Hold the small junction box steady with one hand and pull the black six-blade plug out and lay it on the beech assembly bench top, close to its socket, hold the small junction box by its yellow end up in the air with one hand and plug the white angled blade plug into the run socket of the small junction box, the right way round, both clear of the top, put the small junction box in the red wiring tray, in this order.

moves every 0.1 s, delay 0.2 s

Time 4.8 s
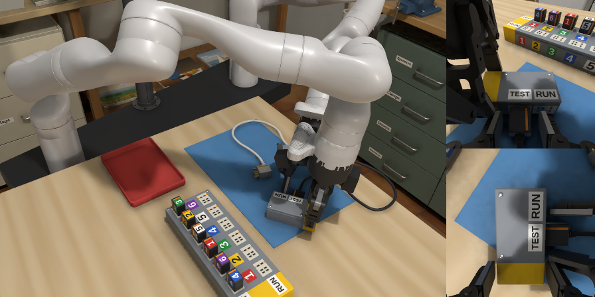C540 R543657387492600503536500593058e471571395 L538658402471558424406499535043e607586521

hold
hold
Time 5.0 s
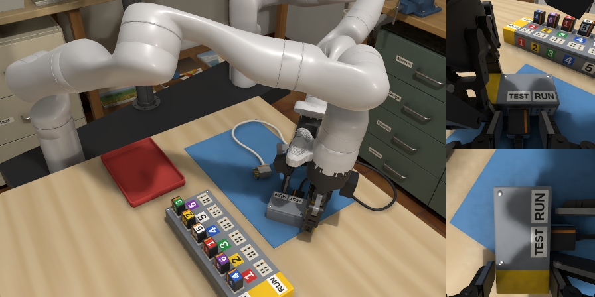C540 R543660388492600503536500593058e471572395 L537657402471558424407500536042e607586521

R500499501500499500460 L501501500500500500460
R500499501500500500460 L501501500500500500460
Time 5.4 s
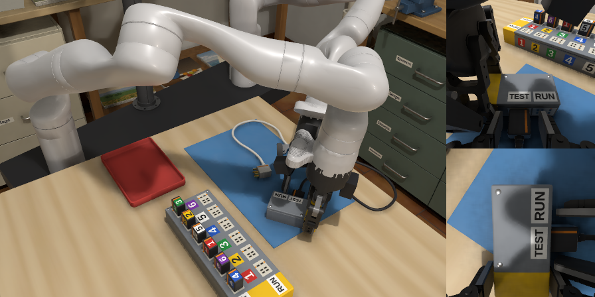C540 R543660387492600503536500593058e472572395 L537657402471557423407500536042e607586521

hold
R499500499499500500460
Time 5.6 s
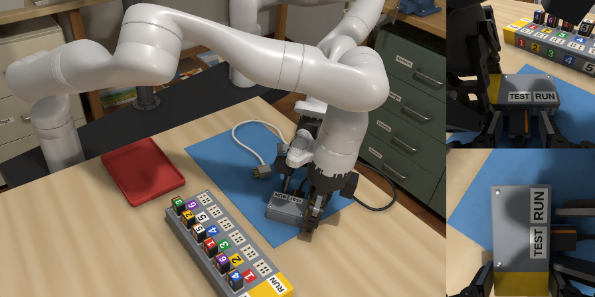C540 R543660388492600504536500593051e472572395 L537657402471557424407500536042e607586521

R499500500500500500490
R500500500500499500490 L500500500500500500460
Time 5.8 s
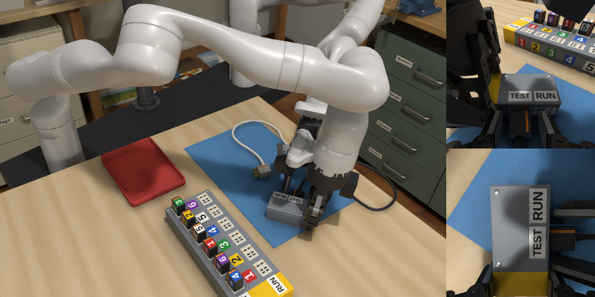C540 R543660388492600503536500593049e472572395 L538657402471557423407500536040e608586521

R500500500500499500490
R500500500500500500500 L501500500
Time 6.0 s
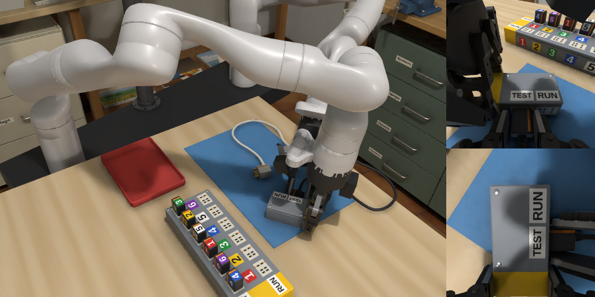C540 R542660388492600503536500593049e472572395 L537657402471557423407500536024e608586521

hold
hold
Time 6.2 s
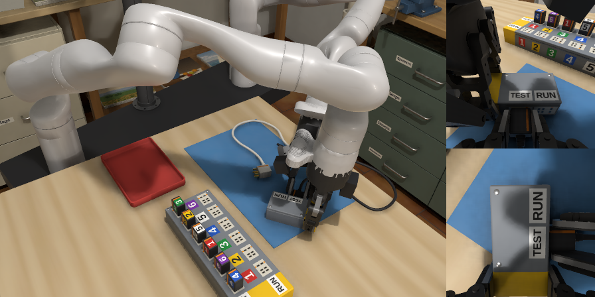C540 R543660388492600503536500593049e472572395 L538657402471557423407500536024e608586521

hold
hold
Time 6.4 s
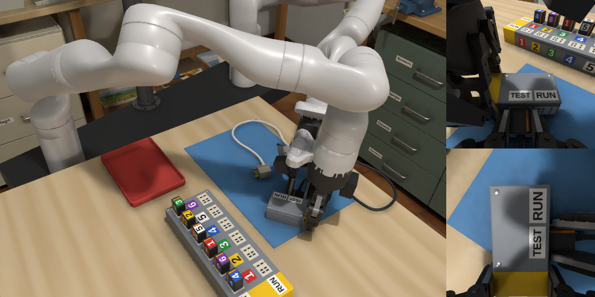C540 R543660388492600503536500593049e472572395 L538657402471557424407500536024e607586521

R499502498 L502500504
R499505496 L504500509
R498505495 L505500513
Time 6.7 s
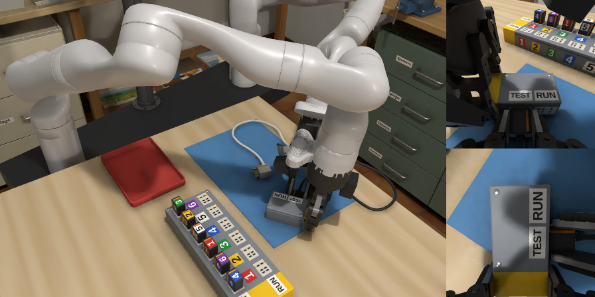C540 R543660388492600504536500593049e472572395 L538657402471557423407500536024e608586521

R496506492 L506500515
L506500518
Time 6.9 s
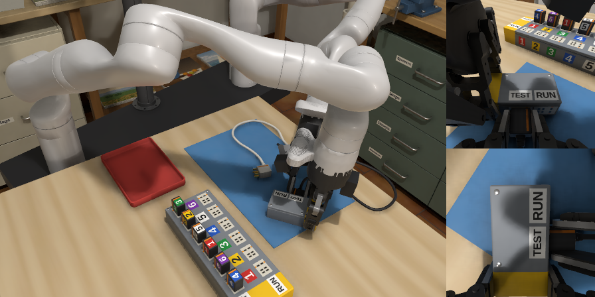C540 R543660389492600504536499593049e472572395 L538657403471557423407500536024e609587523

R495505488 L507500519
R495503488 L507500519e506499517
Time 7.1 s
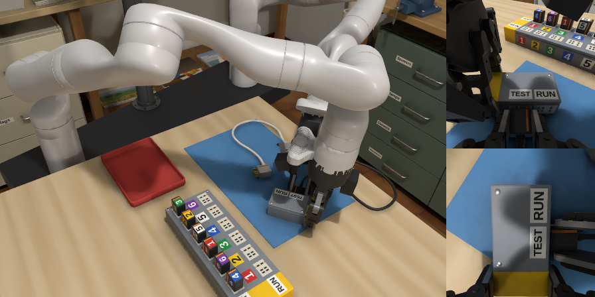C540 R543660390492600505536498593049e472572395 L539657406470557423407500536024e610587525

R499501498 L502499511e505502511
L500500506e502501505
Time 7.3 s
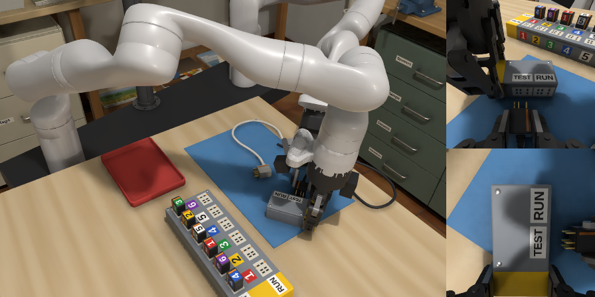C540 R542660387492600504536499593049e471572394 L541657410471557423406500535024e611586530

Le501500502
hold
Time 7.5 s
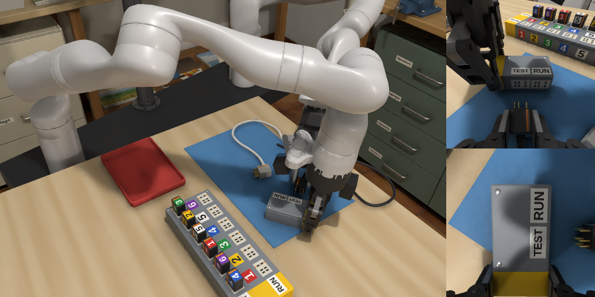C540 R542660387492600503536500593049e471572395 L542657411471557423406500535024e612587531

hold
L499502500
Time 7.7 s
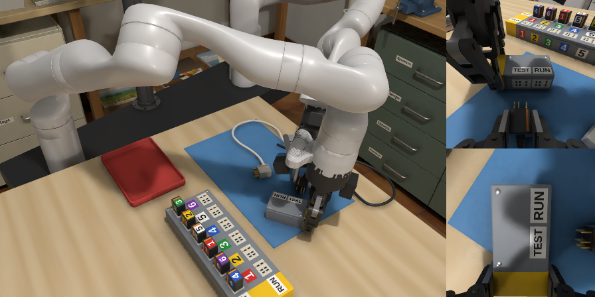C540 R542660387492600503536500593049e471572395 L542657411471557423407500536024e612587531

L500504500
L500506500
L500505500500500500516
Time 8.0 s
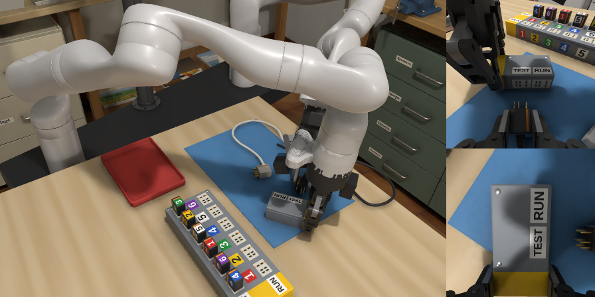C540 R542660387492600503536500593049e471572395 L541657411471557424407500536024e612588531

L500503500
L500502500
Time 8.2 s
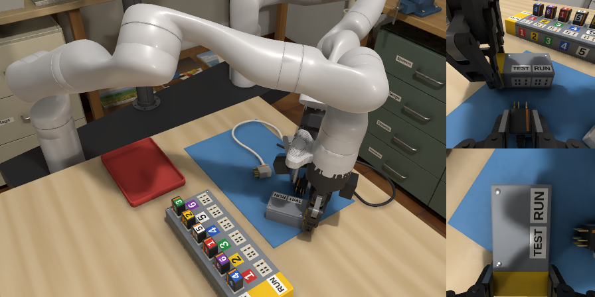C540 R542660387492600503536500593049e471572395 L541659411471557423407500536024e612589530

hold
hold
